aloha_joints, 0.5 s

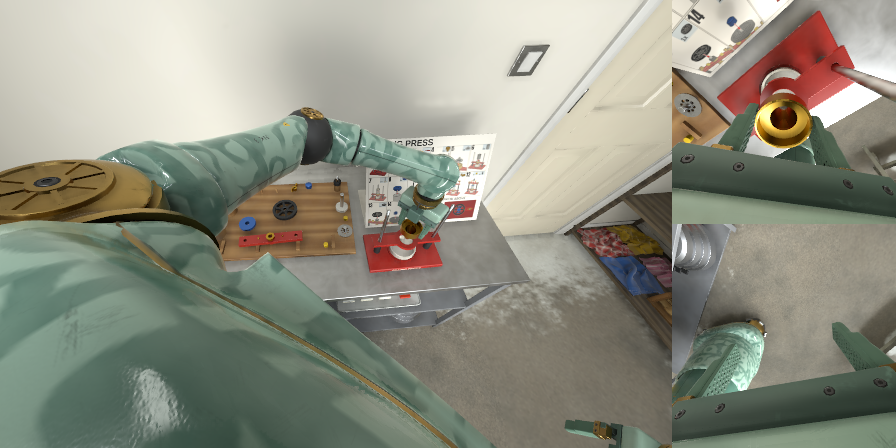R joints 24 65 -53 88 85 -73 41, 351 -449 843, 0 0 -100, 0 -100 0, 110. L joints 76 19 -98 70 104 -85 74, 514 113 943, 1 0 -100, -8 -100 0, 60. Torso joints 455. Base. Head 40 55. Camera 88 46 1482, 44 37 -82, 64 -77 0
[1.329, 0.329, -1.715, 1.217, 1.812, -1.491, 1.292, 0.55, 0.419, 1.128, -0.929, 1.543, 1.475, -1.277, 0.723, 1.00, 0.455, 0.000, 0.000, 0.000, 0.695, 0.954]

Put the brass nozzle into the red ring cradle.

[1.307, 0.319, -1.716, 1.194, 1.789, -1.471, 1.277, 0.43, 0.419, 1.128, -0.929, 1.543, 1.475, -1.276, 0.723, 1.00, 0.455, 0.000, 0.000, 0.000, 0.695, 0.954]
